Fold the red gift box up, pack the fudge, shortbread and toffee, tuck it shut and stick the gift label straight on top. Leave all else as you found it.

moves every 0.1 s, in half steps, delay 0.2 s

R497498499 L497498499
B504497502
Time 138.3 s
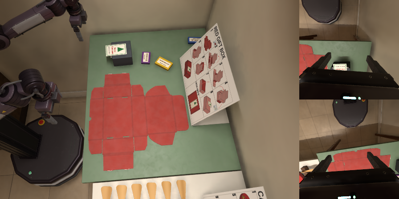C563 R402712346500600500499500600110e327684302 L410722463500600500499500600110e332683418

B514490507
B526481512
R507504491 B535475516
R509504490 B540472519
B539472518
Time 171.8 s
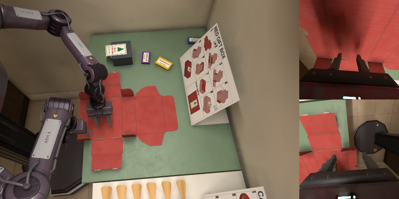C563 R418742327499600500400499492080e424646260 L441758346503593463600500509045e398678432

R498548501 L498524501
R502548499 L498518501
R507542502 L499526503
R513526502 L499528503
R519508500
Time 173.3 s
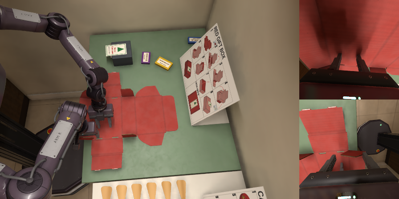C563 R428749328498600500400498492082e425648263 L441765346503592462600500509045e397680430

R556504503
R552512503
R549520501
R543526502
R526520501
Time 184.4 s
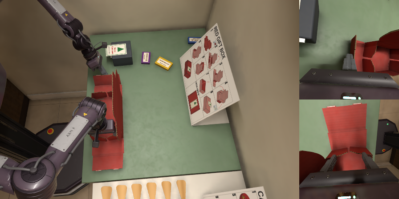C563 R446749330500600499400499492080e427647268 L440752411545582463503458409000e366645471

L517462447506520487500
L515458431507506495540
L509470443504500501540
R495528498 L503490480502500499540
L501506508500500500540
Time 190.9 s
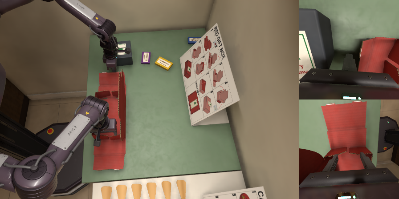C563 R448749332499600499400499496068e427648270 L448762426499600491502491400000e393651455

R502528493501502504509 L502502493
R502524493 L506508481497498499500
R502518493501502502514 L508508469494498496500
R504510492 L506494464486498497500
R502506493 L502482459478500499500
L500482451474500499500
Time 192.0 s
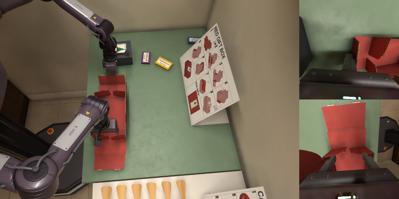C563 R448749331500600500400500497082e427647269 L449757410506593463502463407000e385652461

L502466457496502470500
R499512496501500504488 L502476463499500475500
L501482468500500477500
R499516496 L501484468500500477500
R499526496 L500488466504500475500
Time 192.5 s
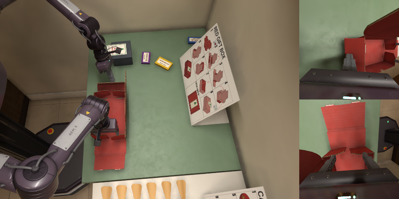C563 R448749331499600500400499497082e427647269 L450748401530586457490459410000e374651467

R496532495 L500490470505498477500e494500502
R496532495 L500496481
R496532495501500502500 L500502494501500497500
L501504497
hold
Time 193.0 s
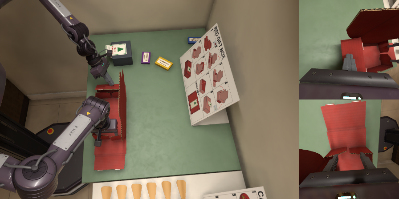C563 R449749331499600500400499497068e427648270 L450745394545580459484463409000e372651467

hold
hold
L501506508500500500540
L502510518500500500540
L502512523501500502540
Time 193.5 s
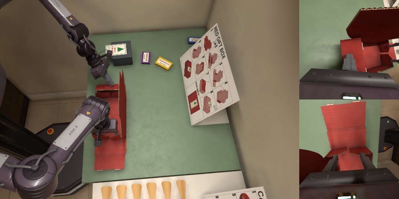C563 R449749331499600500400499497068e427648270 L450745394545580459483463409000e372651468

L502510518501500502540
L500508500500500500540
L500504481500500500530
L500504470
L501502468501500502487
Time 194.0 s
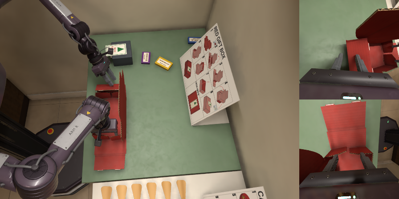C563 R449749331499600499400499497068e427648270 L450747398545580460484463409053e371651468

L502500459
L504498452500500500481
L504502446
L503510448503500501476
L504522469515492501500
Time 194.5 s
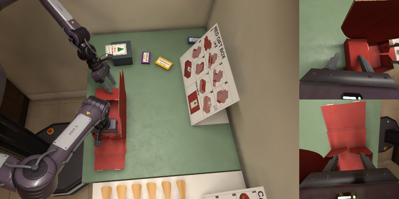C563 R449749331499600499400499497068e427648270 L450747388545580459484462409058e377654464

L503530490526486501497
L501528497526488501500
L501524497520490503489
L500522500518490502500
L500520494518490502491
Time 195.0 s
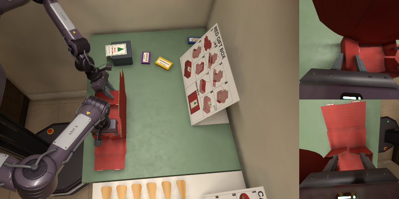C563 R449749331499600499400499497068e427648270 L451752384547585478493479403030e385659459

L499528496522488503500
L499534496525488504500e543524455
L498542501517492505500
L498544505505498502487
L498536505499500503500
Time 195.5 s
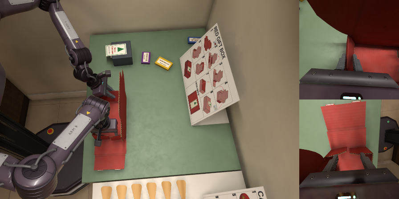C563 R449749331499600500400499497068e427648270 L451756385548588502504500400021e393663450

L497528499
L499530496
L499536496
L498540494
L498546494
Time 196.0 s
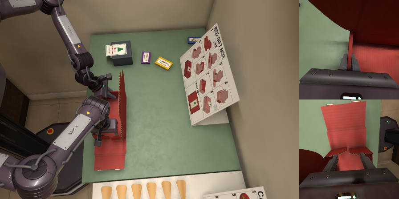C563 R449749331499600500400499497068e427648270 L451761386548588502504500400010e393664450

L499544496
L501538496
hold
hold
L503528497
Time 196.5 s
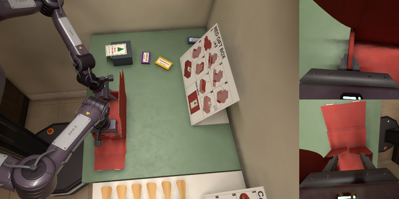C563 R449749331499600500400499497068e427648270 L450764386544590502505500400010e393665449

R496524495 L503520497
R496488495
R495450487503496501485
R497444456510470492500e484454427
R494464417514442485465
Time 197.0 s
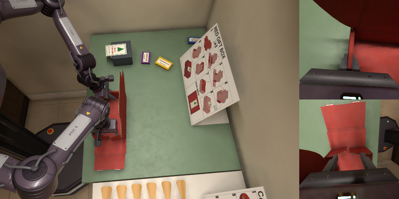C563 R448747331498600500400498496070e427646267 L450764386543590502505500400009e393665449

R491482399517430481500
R494488400519428482460
R501502415517426483467
R510516426514426485472
R518528436512426487500e457494458
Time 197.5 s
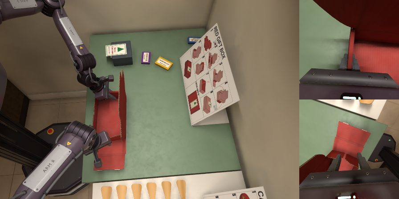C563 R447739309509598516418516445035e410638235 L450764386543590502504500400009e393665449

R520536444512426487494
R523538447512426487500
R520542448512428487494
R517554460510438488500
R512570474507452491500e521534524
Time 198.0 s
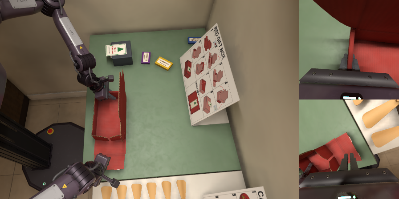C563 R451747292504594533475533409000e403638229 L450764386543590502504500400009e393665449

R508568493504474494500e522542526
R500558506
R498532507
hold
hold
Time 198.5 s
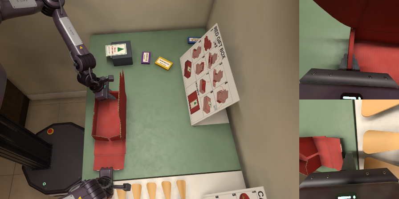C563 R453764288498592538504538408000e407646234 L450764386543590502504500400009e393665449

hold
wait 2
R503502501
hold
R503502501
hold
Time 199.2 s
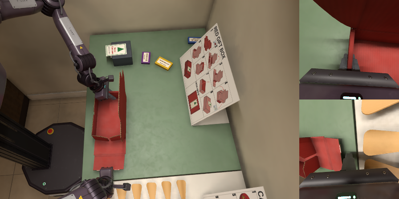C563 R454764288499593538503538408000e407647234 L450764386543590502504500400009e393665449

hold
hold
R495500523498500501500
R491498541
R495484538
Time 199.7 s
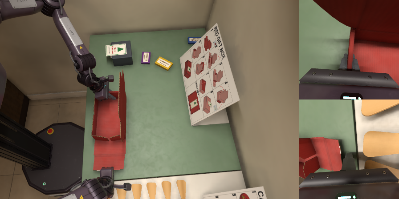C563 R454764290499593538503538407000e408647235 L450764386543590502504500400009e393665449

R496468529501500502500
R495470540
R495484551
R497498552503500501500
R498504547504500499500 L504518499
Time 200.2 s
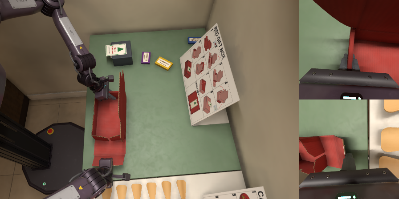C563 R453759300498593537503537407000e410645236 L450764386543590502504500400009e393665449

R497492539506500492500
R498480535507498485500
R497466544510498475500
R496454554512498468500
R495462544508498469500
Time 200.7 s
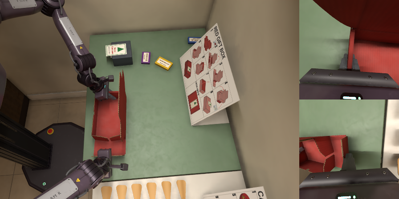C563 R453753310511590542509541409000e408645235 L450764386543590502504500400009e393665449

R496474537505500473500e490496489
R499480532503500478500
R499482532503498478500
R500486534499500475500
R496490531498502475500
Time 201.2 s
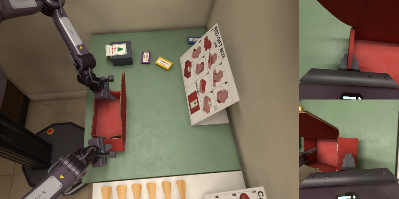C563 R452746318531584545519541411000e405645231 L450764386543590501504500400009e393665449

R497496520499500485500
hold
R499502503
hold
R498502501500500500540
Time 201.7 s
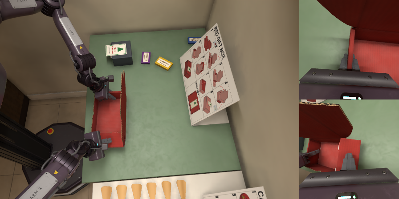C563 R452745323541580543523537410000e405646232 L450764386543590501503500400009e393665449

R499506490500500500540
R497510480500500500540
R497512474500500500540
R496512478500500500540
R497508497501500502540
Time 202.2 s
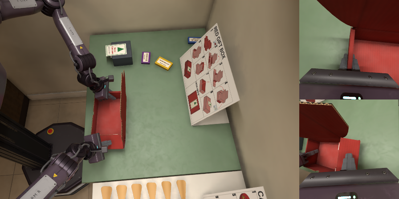C563 R452746319541580543523537410007e403647230 L450764386543590501503500400009e393665449

R498504518501500502540
R497502529
R496500531500500500497
R496498537
R496496548500500500481
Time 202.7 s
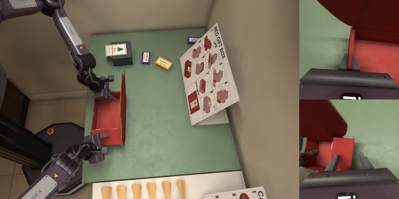C563 R452748322541580543522538410061e404648232 L450764386543590501503500400009e393665449

R498502554e535508538
R499510551496500499488
R501524532485506499500
R499530509474514499495
R498526501474514499500
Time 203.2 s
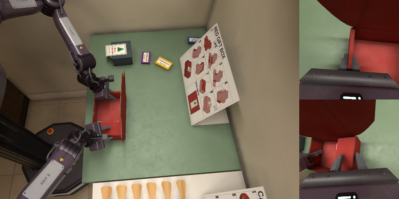C563 R451749334542582539520533408040e413651242 L450764386543590501503500400009e393665449

R499524503479510501490
R500520500483508500490
R497520503484508502490
R498526501477512502500
R498534501475514501500
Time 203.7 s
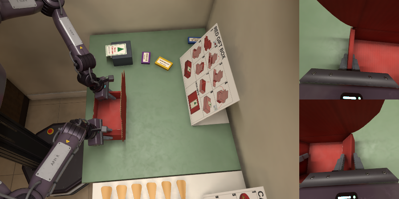C563 R451754332546587515509512401021e419655253 L450764386543590502504500400009e393665449

R499542496484508502500
R497542492494502502490
R499532492499500503490
R499526496501500504492
hold
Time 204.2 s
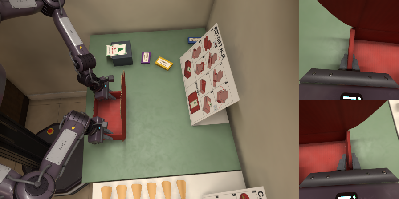C563 R451760331547588500503499400014e421661262 L450764386543590501504500400009e393665449

R499514503
R499522503
R499534503
R497540503
R497544503
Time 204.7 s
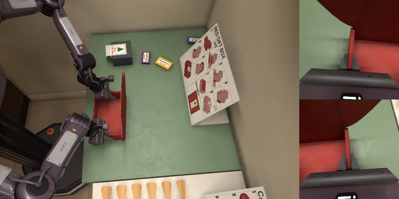C563 R451762330546589501502500400010e421662262 L450764386543590501504500400009e393665449

R499542503
hold
hold
hold
R503532503500498489520 L504518499500498489521
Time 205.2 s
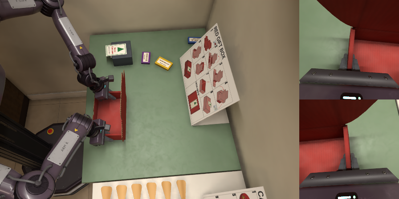C563 R451764330543590500502500400010e421663263 L450764386543590501504500400009e393665449

hold
hold
hold
hold
hold
R506522500 L504514501
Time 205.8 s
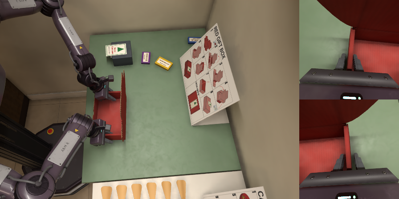C563 R450764331541591502503501400030e421662263 L450763386544590501504499400030e393665449

R506484500 L506484500
R508438499499502485500e506476492 L507442502
R504390501e509456484 L504394501
R488368491500500494503 L487370505501498496506
R473374472497494503500 L464384530500494500500
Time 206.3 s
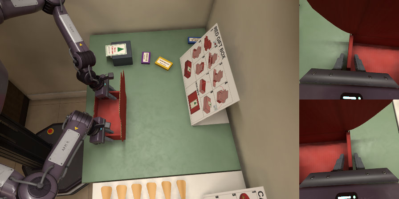C563 R452752331545589502503500400030e422657260 L452752386546589501504499400030e392661452

R460388448492484513506e496426453 L446414562501488504516
R445414424489476523500e483408434 L433456592500484506500
R434438405488470532510e462402418 L425488610499482509526
R424450395486466537500e448412419 L418502615499480509500
R425452404487468534500e444428433 L415504613499480509510
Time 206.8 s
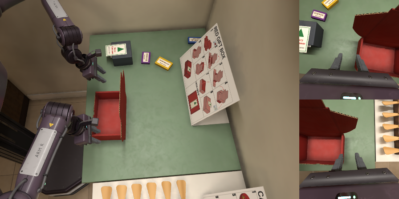C563 R440725316530595503521496402040e417637244 L438733405543590506515499401056e375650466

R451470441491480522500e465458462 L417504613497480510500
R481490477e490486491 L417504613497480510509
L421504611499480509500
L425504605498482507506
R499502498501500502500 L433504592498484507500e412464487
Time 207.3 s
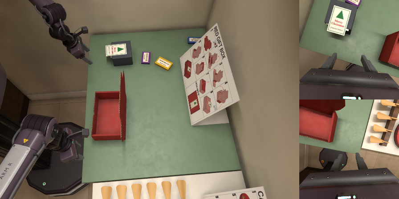C563 R429719303514599500536495407040e409627235 L416734436533594511533499406075e342635474

L444500573500486506500e440472486
L467498539e469486492
hold
L500500500500500500500
hold
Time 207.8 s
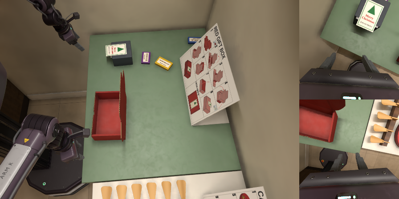C563 R430719303513599500536495407040e409627234 L405734452528595513542500409081e327629472

hold
hold
hold
R497500497 L497500497
R494500496 L495498498
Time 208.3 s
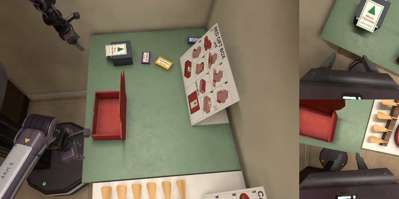C563 R430719303513599500536495407040e409627234 L405734452528595513542500409081e327628472

hold
hold
L497500499
B503501495
B512502482
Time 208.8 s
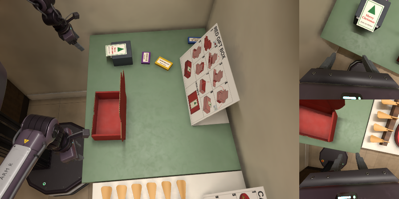C563 R429719303513599500536495407040e408627234 L404734452528595513542500409081e326628472

R501500497 B523503465
B533504449
B540504440
B542504436
B540504438
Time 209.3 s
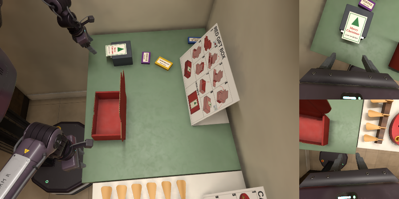C563 R436719292513599498523495403040e405627227 L433734443530595509529500404081e359628474

B535504445
B527503457
B517502474
B507502489
B506508490
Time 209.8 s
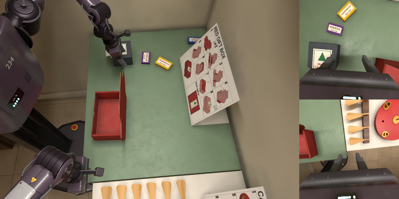C563 R442719276512599496504496400040e400627218 L467734426531595504511500401081e399628469

B512519479
B522531466
B530540456
B535545449
B536546447
